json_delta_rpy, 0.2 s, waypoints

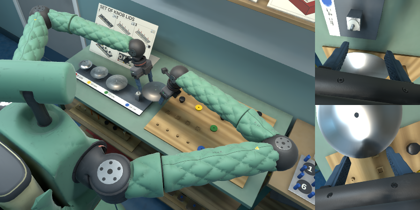R 615 -104 120, 4 29 -96, 99 -14 0, 70. L 634 38 120, -3 -29 -96, 99 -13 0, 71. Base. Camera -149 -531 1124, 54 34 -77, 57 -82 4

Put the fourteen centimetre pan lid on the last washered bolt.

{"right": {"position": {"x": -10.3, "y": 48.8, "z": -3.1}, "rotation": {"roll": 0.5, "pitch": -0.3, "yaw": 2.8}, "grip": 0.63}, "left": {"position": {"x": -17.0, "y": 46.7, "z": -3.6}, "rotation": {"roll": -0.2, "pitch": 0.3, "yaw": 2.1}}}
